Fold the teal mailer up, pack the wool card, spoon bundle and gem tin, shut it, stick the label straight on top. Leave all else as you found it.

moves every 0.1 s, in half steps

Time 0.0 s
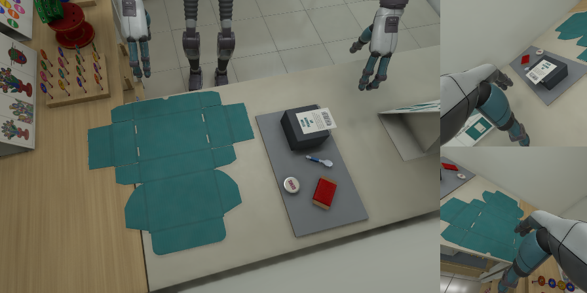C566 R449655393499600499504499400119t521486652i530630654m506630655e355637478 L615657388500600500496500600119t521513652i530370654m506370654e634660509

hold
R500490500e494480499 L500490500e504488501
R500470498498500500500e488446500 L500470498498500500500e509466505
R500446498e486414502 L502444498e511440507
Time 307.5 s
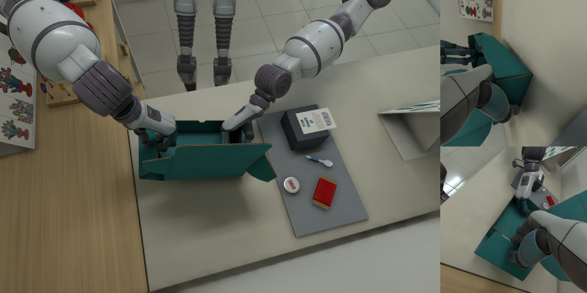C566 R459669324474595482595528512002t522546652i530567654m506569654e375606409 L524697328514565425599496514003t522454652i528429653m505432653e623638446

R478508498502498480500t499503499i498500500m500499500
R478506494502498480500t500503499i499501499m500501500
R476506494502500480500t500503499e478510522
R472508494504500482500t500502499i499501500m500501500
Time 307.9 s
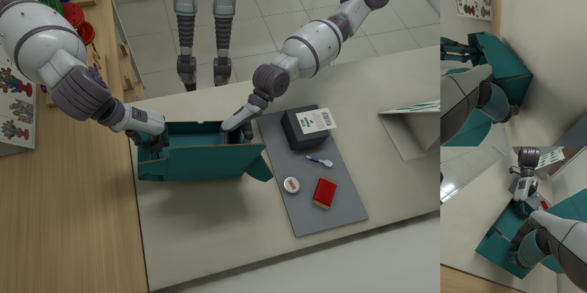C566 R455670324486598484598516513004t522545652i528569653m506570654e371609414 L523697328515565425599494515003t521454652i528430653m505432653e622640446

R472508494502500482500t500501499i499502500m500502500
R474512496502500484500t499497499i499506500m500506500
R476514496502500486500t499498500i500503500m500503500
R480512494502500486500t499494500i501505500m500505500
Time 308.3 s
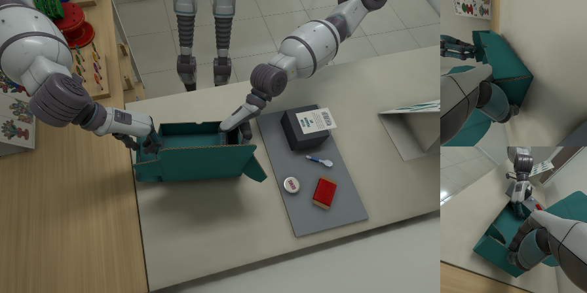C566 R449671323497599485599505513010t521544651i527573653m506575654e367612417 L522697328517564425598493516003t520454652i528430653m505431653e621641447

R480514496502500486500t500493501i502504501
R478514496502500486500t500489501i502507501m500506500
R480508496502500488500t500492501i501504501m500503500
R484482496502500490500t500491501i501506500m500505500
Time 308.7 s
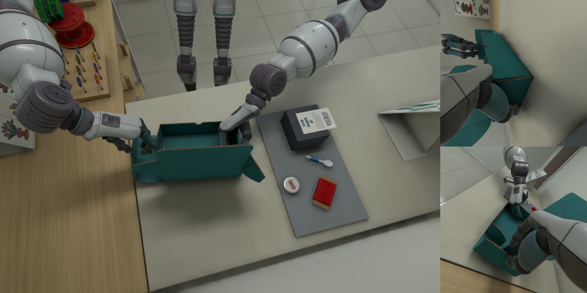C566 R446673323506599487599496514024t521535653i529578654m506579654e366615420 L522697328517563425598493517003t520454652i528430653m505430653e621642447

R486452496500500492500i500503500m500503500
R472448496500500488500i500506500m500506500e478482512
R450466495500502482500t500501500i500503500m500503500
R418496493500502472500t500499500i500505500m500505500
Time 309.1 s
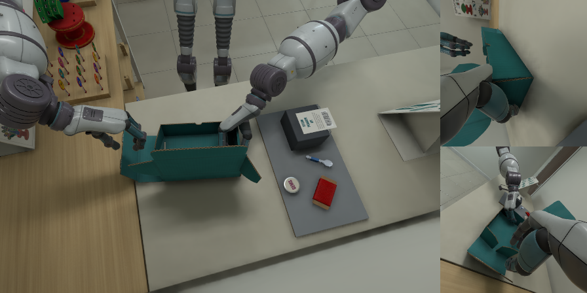C566 R440664322515598487598486513036t521528653i529585654m506585654e362613423 L522697328517563424598493516003t520453652i528430653m505429653e621642447

R404522493500502466500t500501500i500502500m500502500
R428550493501502462500t500498500i500503500m500503500
R466562494498502462500t500499500
R500576494499502462500t500498500i500503500m500503500e534560506
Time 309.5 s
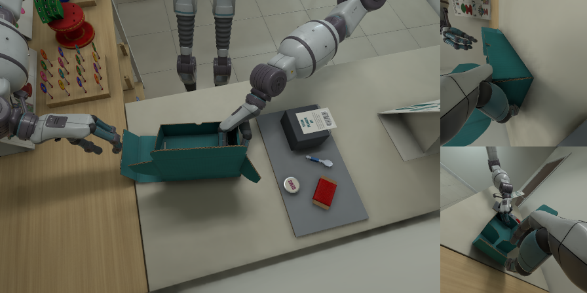C566 R427670321540591487592462512040t521528653i529588654m506588654e362622428 L522697328517563424598493516003t519454652i528430653m505430653e621641447

R510574494500502464500e540554501
R510552496500502478500m500501500e530536498
hold
hold
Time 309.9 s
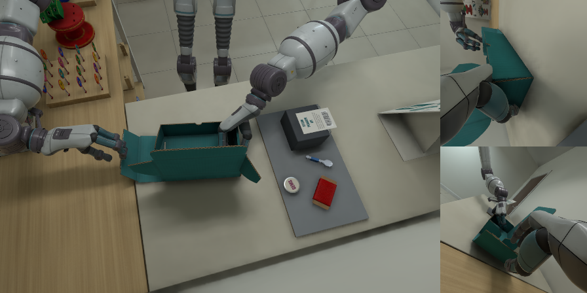C566 R429680321555583486584447511043t521527653i530590654m506590654e367629428 L522697328517563424598493516003t520454652i528430653m505430653e621642447

R500504500
hold
hold
hold
R502500496
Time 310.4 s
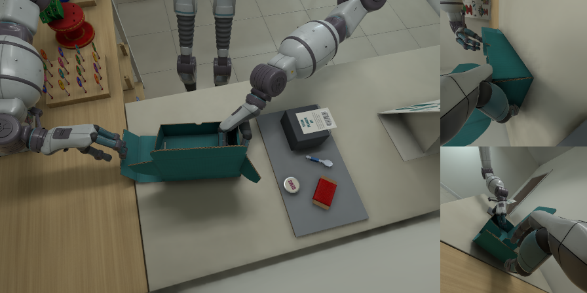C566 R429680321554583486584447511043t521527653i530590654m506590654e367629428 L522697328517563424598493516003t520454652i528430653m505430653e621642447

hold
hold
hold
R506488502508512500500t500498500i500501500m500501500
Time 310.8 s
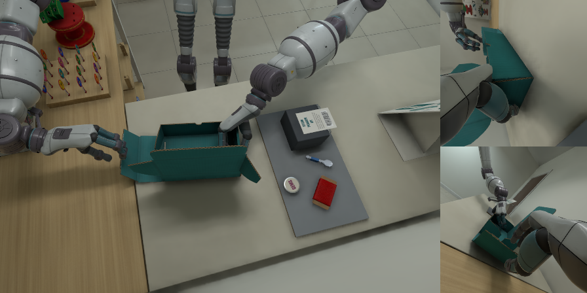C566 R429680320554583486584447511043t521527653i530590654m506590654e367629428 L522697328517563424598493516003t520454652i528430653m505430653e621642447

R510472504516526500500t500494500i500505500m500505500
R512466506520534500500t500491500i500508500m500508500
R510470506520536500500t501489500i500511500m500511500
R512474504520536498500t501489500i500511500m500511500
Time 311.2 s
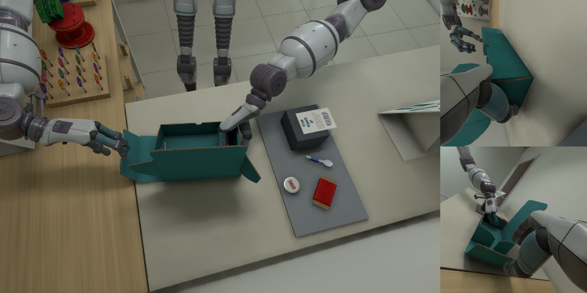C566 R431674322550585486585448487059t521518653i530598654m506598654e359628436 L522697328517563424598493516003t519454652i528430653m505430653e621642447

R512474504520536498500t500491500i500509500m500509500
R512476504520536500500t500494500e458474533
R512476504520536500500e458466529
R518478504520536500500e462464523
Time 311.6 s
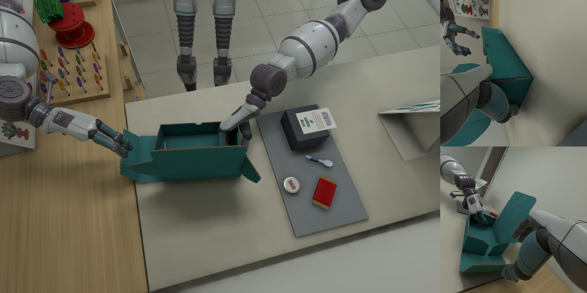C566 R433668323546588486578453459077t521510653i530606654m506607654e351623442 L522697328517563424598493516003t520454652i528430653m505430653e621642447

R522488506520536500500e466466520
R526492504520536500500e470460512
R528496504520536500500
R528500502520536500500
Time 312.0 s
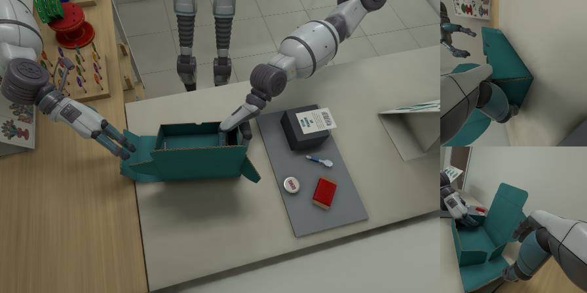C566 R438666324542590488565461435077t521509653i530606654m506607654e345615444 L522697328517563424598493516003t520454652i528430653m505430653e621642447

R528506502520536500500
R528508502520534500500
R528508502518532500500e500490492
R526510502518532502500e508514496
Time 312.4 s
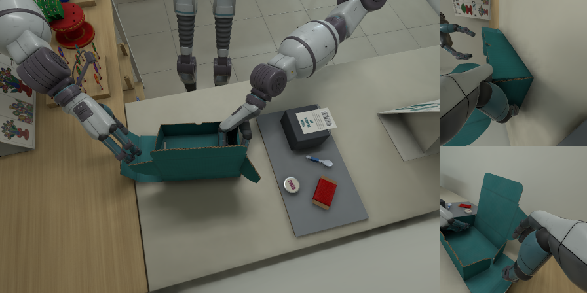C566 R442667325539591490549470418077t521509653i530606654m506607654e343608442 L522697328517563424598493516003t520454652i528430653m505430653e621642447

R526514502520534502500
R524514500520536502500
R522516498520538500500
R516522498520538502500
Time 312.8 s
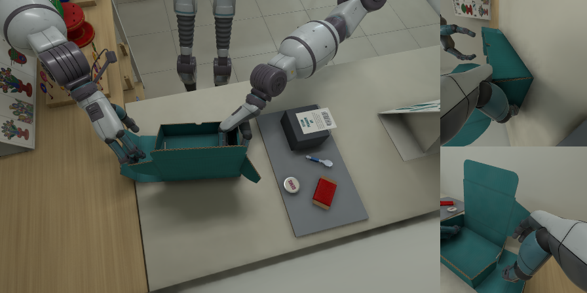C566 R448670326536593494525485404077t521509653i530606654m506607654e346613440 L522697328517563424598493516003t519454652i528430653m505430653e621642447

R510528498520536502500
R506544498518530502500i500501500
R504562498514522502500
R504582496508512502500t500499500i500501500m500501500
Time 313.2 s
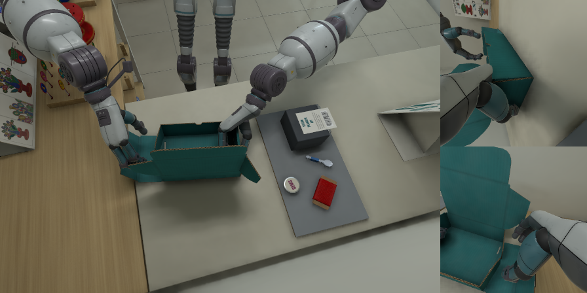C566 R449678326535594498504496400078t521509653i530607654m506607654e351620438 L522697328517563424598493516003t519454652i528430653m505430653e621642447

R508592498e522534498
R526572500500500498500t500498500i500502500m500502500
R550538501500500496500t500499500i500501500m500501500
R568518503500500496500t500497500i500503500m500503500
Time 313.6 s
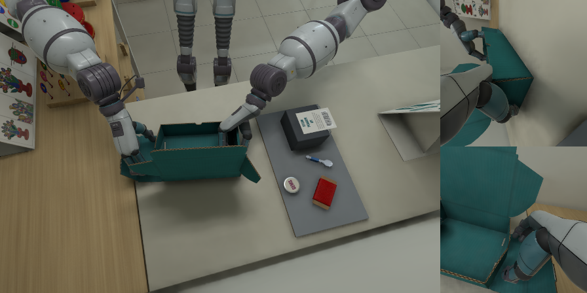C566 R454692326536593499502498400080t521508653i530608654m506608654e356626437 L522697328517563424598493516003t519454652i528430653m505430653e621642447

R572512503500500496500t500499500i500501500m500501500
R572510503t500495500i500505500m500504500
R572508503t501498500i501502500m500501500
R562504503t502494500i501505500m500504500e532514478
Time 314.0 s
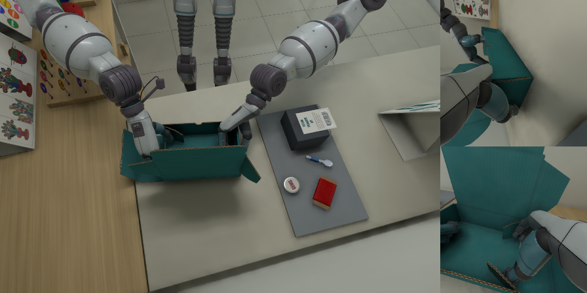C566 R468693327538593499502498400086t520505653i529611655m506611654e364632434 L522697328517563424598493516003t519454652i528430653m505430653e621642447

R546502503t502492500i501507500m500505500e524508482
R526500498500498500500t502491499i500506500
Rt501493499i500502500m500505500
Ri500499500m501504500
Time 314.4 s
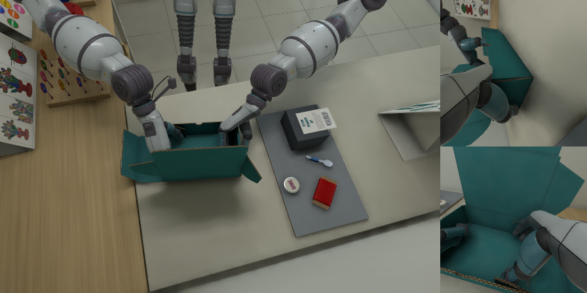C566 R474693328538593499502498400094t521502654i530618655m505614655e367633432 L523697328517563424598493516003t520454652i528430653m505430653e621642447

Rt502493499m501505500
Rt501496499i500499500m501501499
R492502498t501499500
R476502496t501507501i500495501m501498500
R454500493t500517500i500487501m500495500
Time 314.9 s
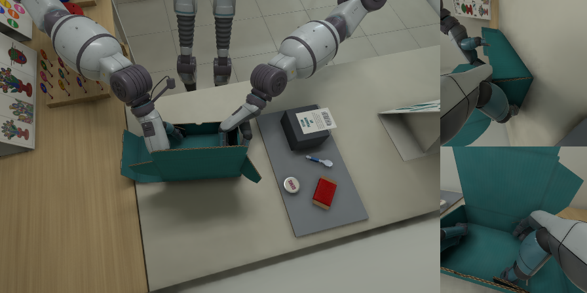C566 R473693328538593499503498400091t522503654i530615655m506614654e366633433 L523697328517563424598493516003t520454652i528430653m505430653e621642447

R438496491500500502500t500527499i499482501m500491500
R426494491500500504500t501529497i499481499m500489499
R418488493500500506500t501521496i500484497m500487498
R432462493t499489500i501501499m500494500e458456513
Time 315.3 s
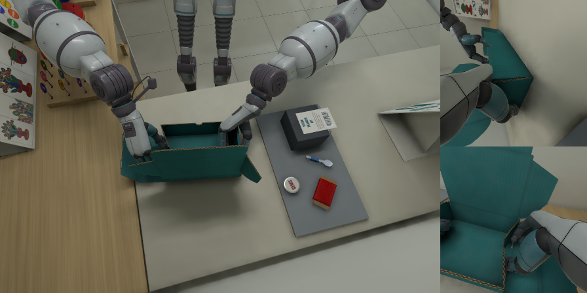C566 R458692326535593499503498400042t523535652i529593654m506601654e359628436 L523697328517563424598493516003t520454652i528430653m505430653e621642447

R456432495t498490502i501500501m500500501
R476424498498494502500t499494502i500498501m500500501
R486442500494484502500t500502500i500495500m500495500
R490462500488474500500t500505500i500494500m500491500
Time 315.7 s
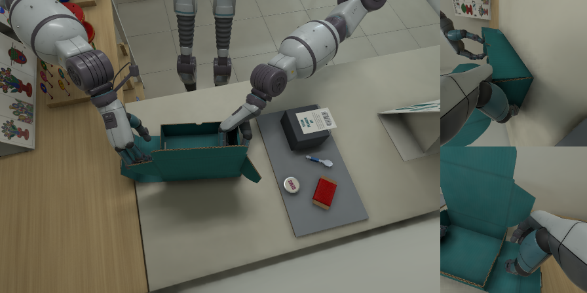C566 R451678326534594498507495400048t521526653i530591655m506598654e352620438 L523697328517563424598493516003t520454652i528430653m505430653e621641447

R488476498486468500500t500503500i500496500m500489500
R486484498484464500500t500505499i500496499m500501500
R486486496484464500500t500499500i500499500m500499500
R486486498484464500500t500499500m500498500e480464502
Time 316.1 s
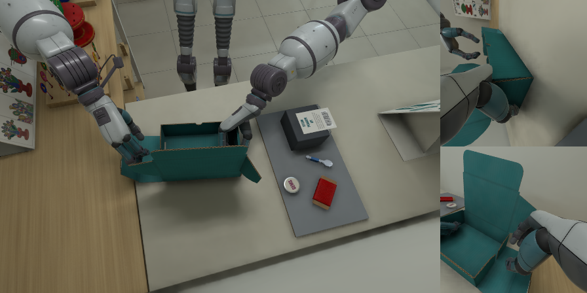C566 R449674326534594496531484406039t522530653i530586654m506593654e348614439 L523697328517563424598493516003t520454652i528430653m505430653e621641447

R486486498484464498500t500503500i500498500m500497500
R482488496482464498500t500499500i500499500m500499500
R482492496482464498500t500499500i500501500m500498500
R480496496484466500500t500498500i500501500
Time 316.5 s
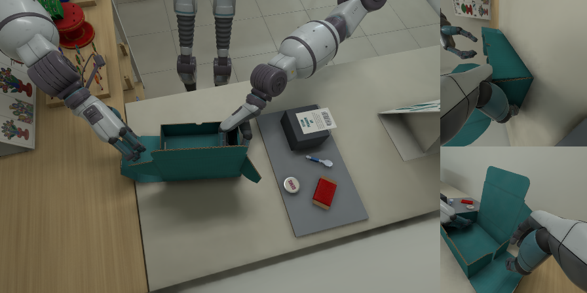C566 R446671326536593493553473420038t521529653i530586655m506589654e345610440 L523697328517563424598493516003t520454652i528430653m505430653e621642447

R480498498484466500500i500501500
R480502498484464500500
R480504498484464500500e514530502
R478506496484464500500e516528496
